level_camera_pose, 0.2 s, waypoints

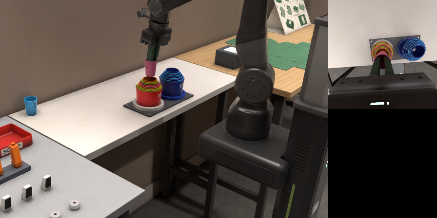R -13 500 1459, -12 99 10, 62 0 79, 12. Base. Camera 1478, 3 42 91, 100 -6 0
R497625615488599510562500579012 B500500500

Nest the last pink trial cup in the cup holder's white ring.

R496632615488599509562500578015 B501500499
